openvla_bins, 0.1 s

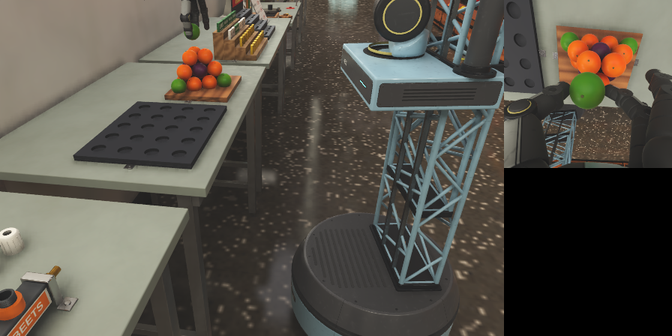R -217 -503 1384, 1 86 51, 14 -50 85, 51, tips 0 -40 175, 30 96 176, 0 35 178, -30 96 176. Camera 1318, -2 -86 -51

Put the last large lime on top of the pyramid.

128 127 134 129 129 129 61 128 128 128 128 128 128 128 128 128 128 128 128
